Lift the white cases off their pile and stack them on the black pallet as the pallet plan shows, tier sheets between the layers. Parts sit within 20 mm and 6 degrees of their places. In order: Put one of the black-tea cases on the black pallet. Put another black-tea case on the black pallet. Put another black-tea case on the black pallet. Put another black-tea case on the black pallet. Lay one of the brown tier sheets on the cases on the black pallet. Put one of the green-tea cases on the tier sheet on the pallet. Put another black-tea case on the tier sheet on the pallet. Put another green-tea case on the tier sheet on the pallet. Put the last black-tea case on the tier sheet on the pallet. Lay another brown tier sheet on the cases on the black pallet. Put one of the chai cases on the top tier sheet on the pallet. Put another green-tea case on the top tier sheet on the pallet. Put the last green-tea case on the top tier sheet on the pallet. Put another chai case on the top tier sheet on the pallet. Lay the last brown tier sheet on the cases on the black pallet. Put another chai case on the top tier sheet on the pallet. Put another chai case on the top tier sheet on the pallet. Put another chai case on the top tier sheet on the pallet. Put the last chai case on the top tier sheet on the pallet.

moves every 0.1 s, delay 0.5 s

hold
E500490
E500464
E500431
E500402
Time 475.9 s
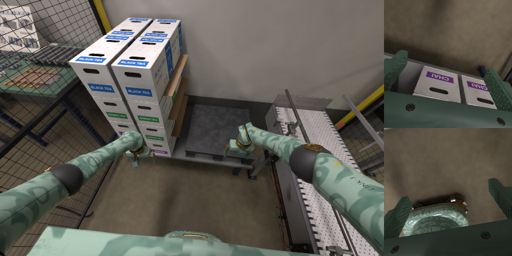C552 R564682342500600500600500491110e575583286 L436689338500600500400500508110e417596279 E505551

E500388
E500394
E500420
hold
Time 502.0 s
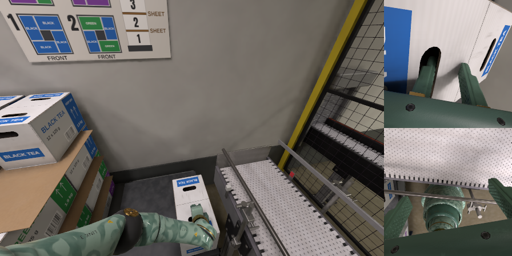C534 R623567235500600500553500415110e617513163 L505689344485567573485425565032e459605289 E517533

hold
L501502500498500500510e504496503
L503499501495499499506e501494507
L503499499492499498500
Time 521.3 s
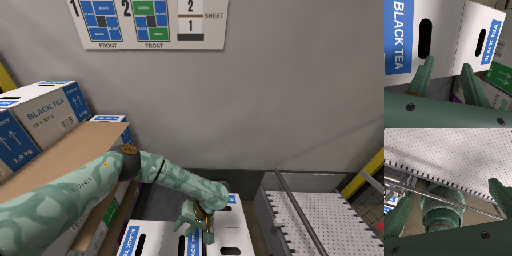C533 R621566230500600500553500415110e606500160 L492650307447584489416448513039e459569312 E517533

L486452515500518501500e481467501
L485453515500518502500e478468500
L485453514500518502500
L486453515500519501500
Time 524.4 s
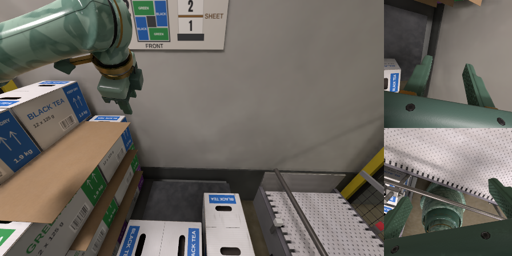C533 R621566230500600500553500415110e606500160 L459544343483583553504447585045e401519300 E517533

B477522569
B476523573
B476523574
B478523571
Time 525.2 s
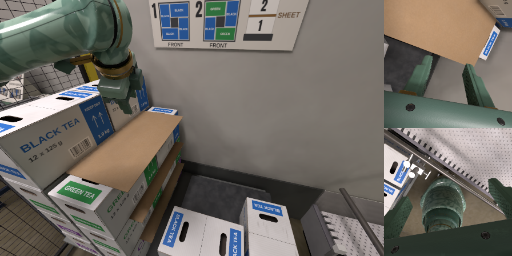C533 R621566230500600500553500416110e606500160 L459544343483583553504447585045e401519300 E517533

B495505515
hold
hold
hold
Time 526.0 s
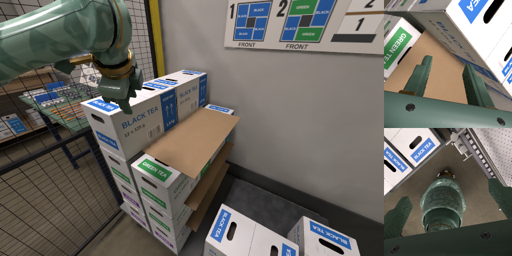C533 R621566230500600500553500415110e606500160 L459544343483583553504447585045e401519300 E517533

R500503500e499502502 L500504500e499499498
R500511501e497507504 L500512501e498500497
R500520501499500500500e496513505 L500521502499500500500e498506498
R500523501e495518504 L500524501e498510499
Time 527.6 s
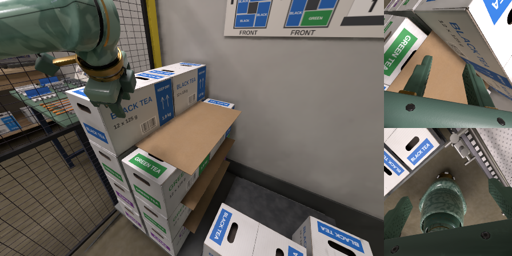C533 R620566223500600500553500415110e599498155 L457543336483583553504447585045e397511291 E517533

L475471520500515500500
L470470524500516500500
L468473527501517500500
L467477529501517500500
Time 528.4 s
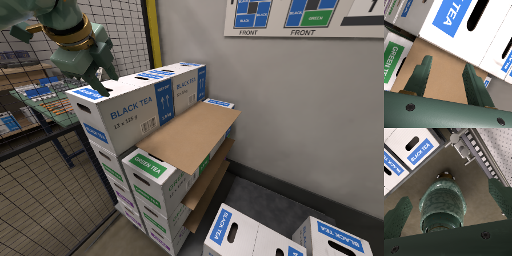C533 R620566223500600500553500415110e600498155 L446530345496584555523448582045e390517288 E517533

L501519516501501500500
L504518511
L503513506
hold
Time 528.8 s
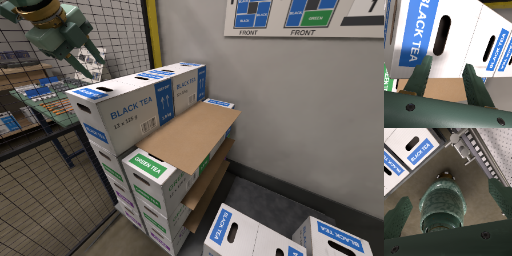C533 R620566223500600500553500415110e600498155 L433524358509584554542447574045e388522288 E517533

hold
hold
hold
L500500500
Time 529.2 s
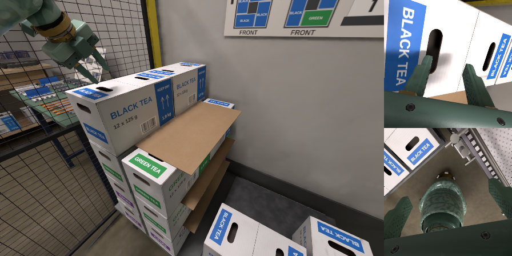C533 R620566223500600500553500416110e600498155 L432531366511583554545447572045e388526290 E517533

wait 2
L501503504500499500500
L502507508
L502510509
L501511508
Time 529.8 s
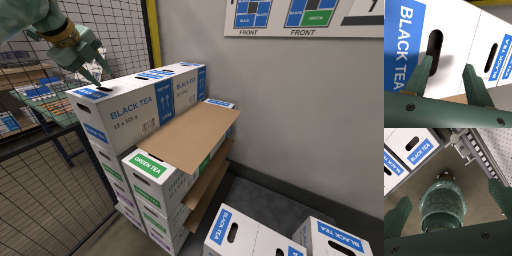C533 R620566223500600500553500415110e600498155 L432532366511583555544447572045e388527290 E517533

L501510507
L502510507500500501500
L503508508
L503508508501500500500
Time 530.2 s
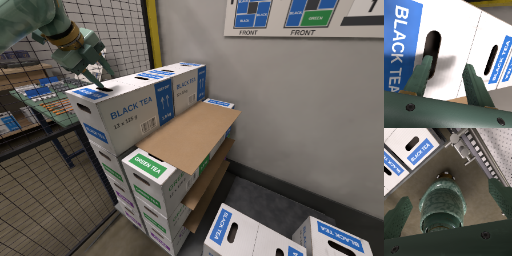C533 R620566223500600500553500415110e600498155 L433534369510583554544447573045e388527291 E517533

L502508508504500498500
L501509507507500495500
L501507506511500493500
L500503504513500492496
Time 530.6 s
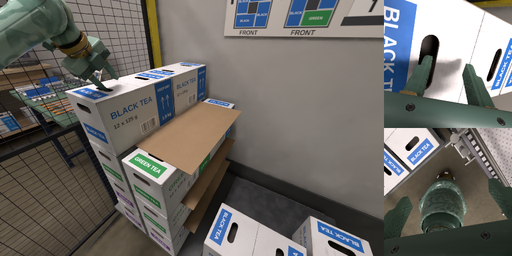C533 R620566223500600500553500415110e600498155 L433538372510583554544447573045e389529292 E517533

L500499502513500492500
L500497500511500494496
L500499500506500496500
L500498500503500498496
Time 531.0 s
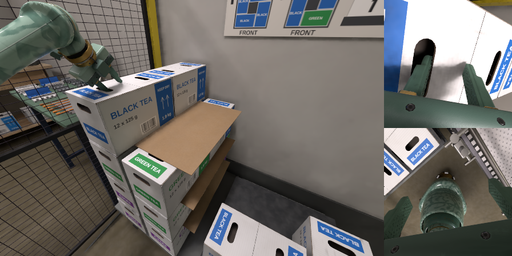C533 R620566223500600500553500415110e600498155 L435543376513579560542440569045e388532292 E517533

hold
L501498500503500498496
hold
hold
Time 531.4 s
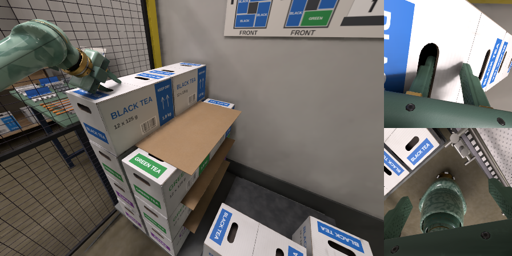C533 R620566223500600500553500415110e600498155 L435543376520567572535427558037e382537287 E517533

hold
hold
L500490499
L499482498
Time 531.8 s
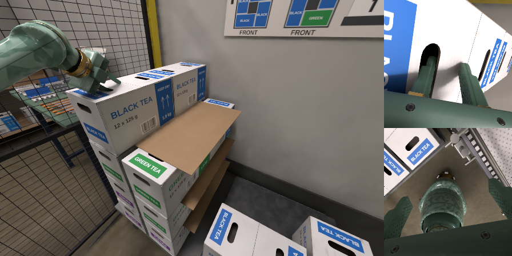C533 R620566223500600500553500416110e600498155 L435543376520567572535427558033e382537286 E517533

L498471495
L497464490504501498500
L495464482506505497500
R500500498 L492466475505510497500
L491473474504514497500
L495481478505517497500
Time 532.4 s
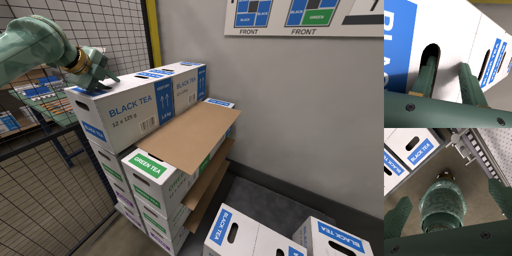C534 R620566223500600500553500416110e600498154 L434541376519569570536429560033e382536286 E517533

L499488482506517497500
L499492484504517497500
L498495486503517498506
L499497489503516497500
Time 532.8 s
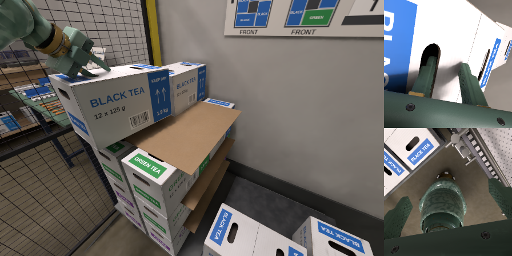C534 R620566223500600500553500415110e600498154 L431530368528569566543429556033e382534284 E517533

L498499493503513497500
L499499495502510497500
L499496497503504497500
L500494497503500496500
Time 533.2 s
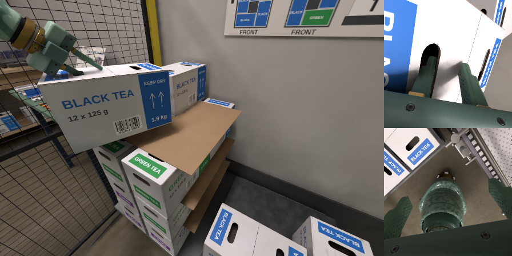C534 R620566223500600500553500416110e600498154 L431528361547568556556428540033e378535280 E517533

hold
hold
hold
L501492498
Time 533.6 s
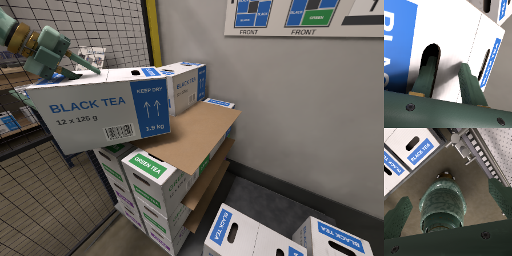C534 R620566223500600500553500415110e600498154 L430531360558568546563427528033e378537279 E517533

L500493497502500495500 B500500498
B501499492
B502498482
B504496472
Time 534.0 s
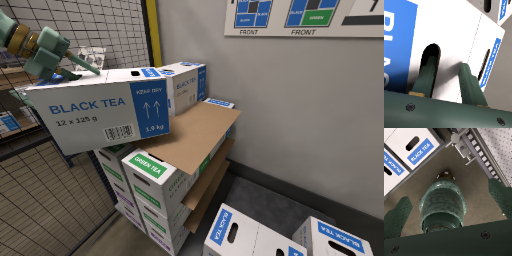C534 R620566223500600500553500415110e600498154 L430531359557567547563427528033e377537279 E517533

B505495463
B506494455
B507492447
B507491439
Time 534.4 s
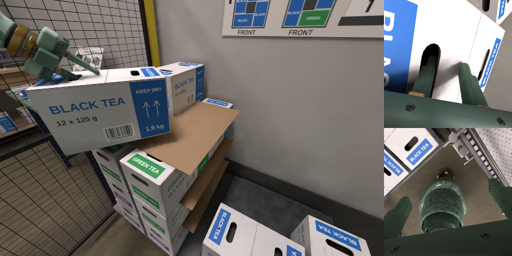C534 R620566223500600500553500415110e600498155 L430531359558566547562426527033e377537279 E517533

B508491433
B509490427
L500493497502500496500 B510489423
B510488420
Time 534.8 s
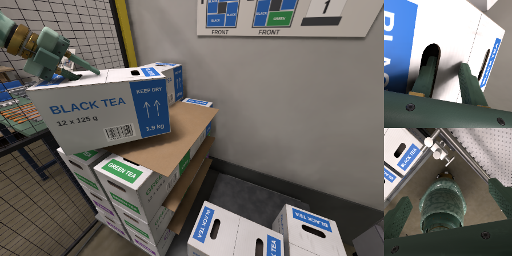C534 R620566223500600500553500416110e600498154 L430531359558566547562426527033e377537278 E517533

B510488418
B510488417
B510488418
L500492497503500496500 B510489419
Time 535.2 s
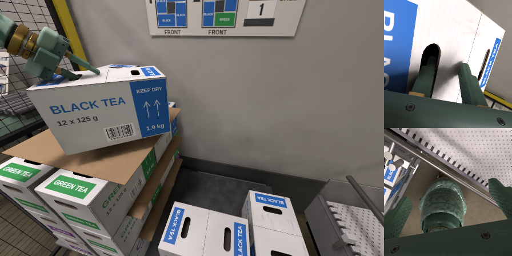C534 R620566223500600500553500415110e600498154 L430531360558566547562426527033e377537278 E517533

B510489422
B509489426
L500493497 B508490431
B508491436
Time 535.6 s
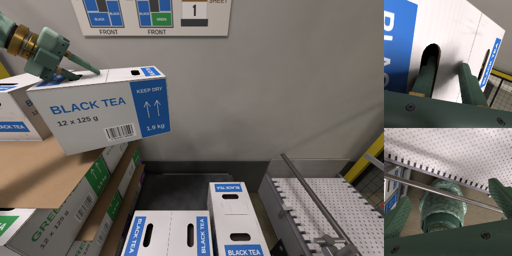C534 R620566223500600500553500415110e600498157 L430531360559566548561426527033e374537274 E517533

B507492443
B506493451
L499493497502500497500 B505495460
B504496469
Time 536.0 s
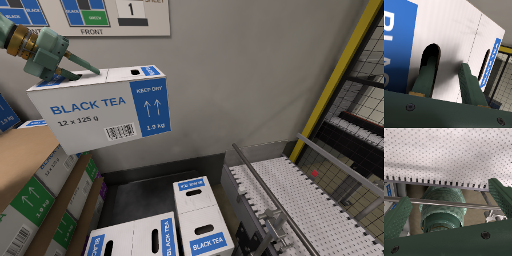C534 R620566223500600500553500415110e600498157 L430531360559565548561425526033e374537274 E517533

B503497478
B502498488
L500492497
hold
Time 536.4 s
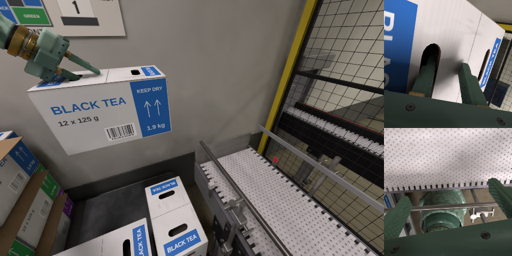C534 R620566223500600500553500416110e600498156 L430531360559565548561425526033e375537276 E517533

hold
hold
hold
hold
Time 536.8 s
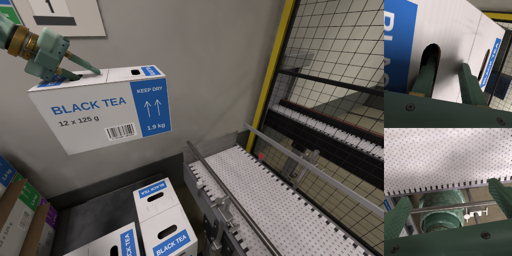C534 R620566223500600500553500416110e600498154 L430531360559565548561425526033e376537278 E517533

hold
hold
hold
hold
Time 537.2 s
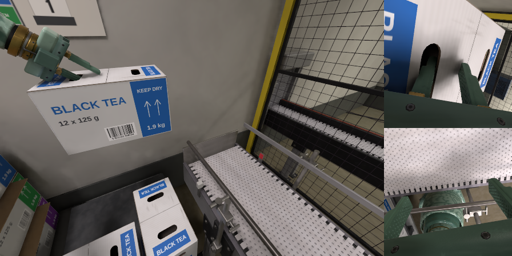C534 R620566223500600500553500416110e600498154 L430531360559565548561425526033e377537278 E517533

R500502498 L500496498502500497500e502504501
R501509499e499507503 L501503500e502515506
R501517500e498514505 L501514500e503526509
R501522500499500500500e497519505 L500519499e503530510
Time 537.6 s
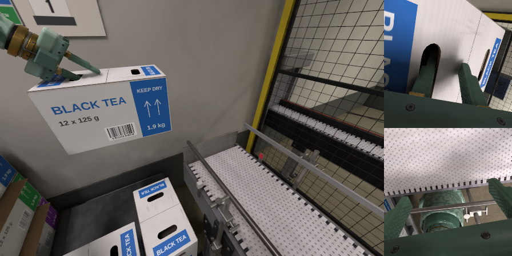C534 R620566223500600500553500415110e600498154 L430531360559565548561425526033e377537278 E517533

R500523499e494521504 L500516498e502529508
R500520497e491521502 L500509496e501527507
R500512496501500500500e489518499 L499502493e503522509
R500504496 L500493494
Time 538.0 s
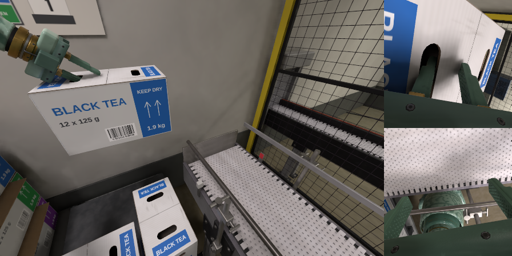C533 R619567222500600500554500416110e599497154 L430532359559565549561425526033e377538278 E517533

R500500497501500500500
hold
hold
L500492499502500497500
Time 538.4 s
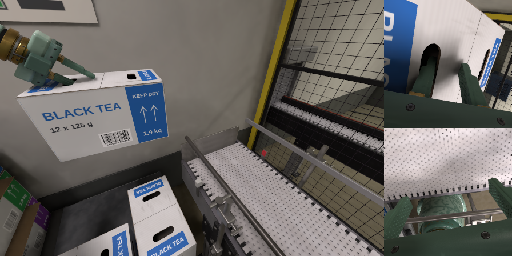C534 R618566218500600499554499416110e596497151 L428533355558566548562426527033e376543277 E517533

L501492500
L498500500
L496510504
L495521512
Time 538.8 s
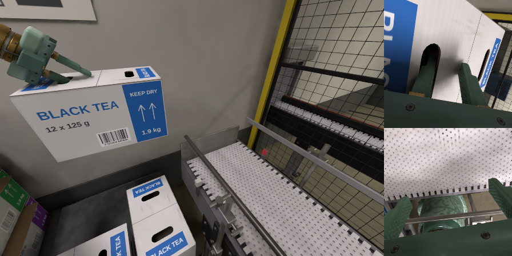C533 R617565216500600500554500416110e593497149 L428531352558566548562426526033e376544277 E517533

L493529515
L490537515
L489539516499499498500
L490541517
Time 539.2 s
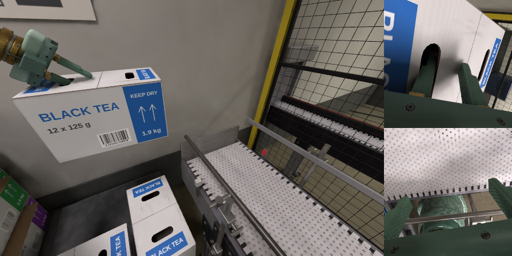C533 R617565216500600500554500416110e593497149 L427533353559565548561425525033e375544276 E517533

L489541516499498498500
L488541515
L488540514
L488541513500498497500
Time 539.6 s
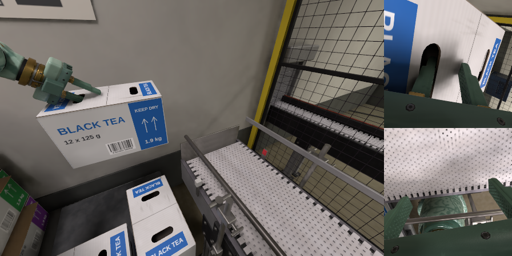C534 R617565216500600500554500416110e594497149 L425549361560563550561424524033e373546272 E517533

L488541512
L489541510
L490542508500499497500
L491542507
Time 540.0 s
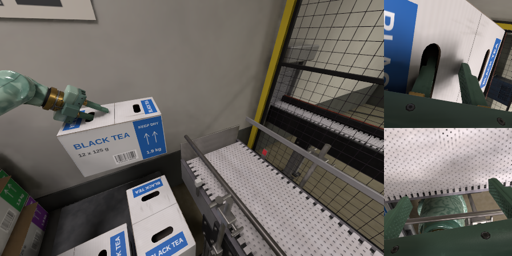C534 R617565216500600500554500416110e593497149 L421567368558564550561425525033e374550272 E517533

L491543504e509521506
L493544500e509520506
L494543498
L494543495501498497500
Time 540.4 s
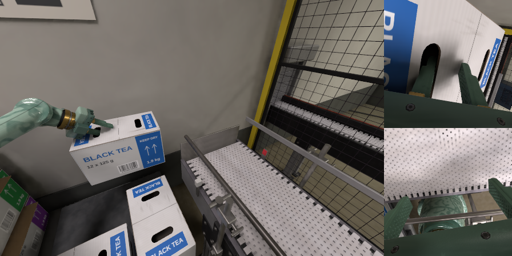C534 R617565216500600500554500416110e593497149 L415591375558564551561425526033e376558274 E517533

L495543491
L496539490500498497500
L497533490500498496500
L498522492
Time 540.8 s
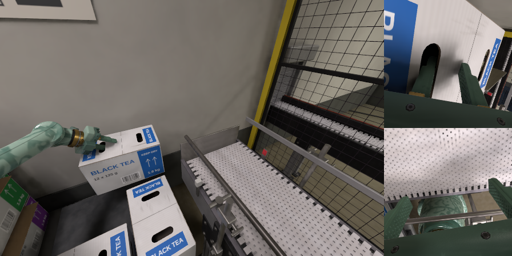C534 R617565216500600500554500416110e594497149 L412613377557564551560425527033e380567277 E517533

L499511494501499496500
L500500497
L500494498
hold
